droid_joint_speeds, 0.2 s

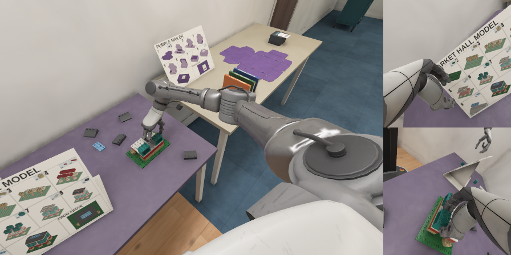R joints 52 34 -52 62 99 -74 -83, 669 -190 95, 1 -1 -100, -28 96 -1, 46, tips 13 19 134, 26 81 135, 7 81 135, -11 47 60. L joints 92 98 -124 109 -121 21 -126, 505 477 249, 0 0 -100, -100 -1 0, 42, tips 14 -21 134, 26 -80 136, 7 -80 135, -11 -44 71. Torso joints 822. Base. Camera 122 -40 778, 55 -36 -75, -54 -84 0

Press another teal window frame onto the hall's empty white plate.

[0.01, 0.20, 0.05, 0.36, 0.02, -0.04, 0.29, 0.52, -0.005, -0.026, 0.001, 0.000, 0.026, 0.006, 0.000, 0.024, 0.002, 0.000, -0.003, 0.007, -0.48, -0.03, -0.07, -0.44, 0.01, -0.62, -0.19, 0.59, 0.000, 0.000, 0.000, 0.000, 0.000, 0.000, 0.000, 0.000, 0.000, 0.000, 0.000, 0.000, -0.002, 0.000, 0.000, 0.00]
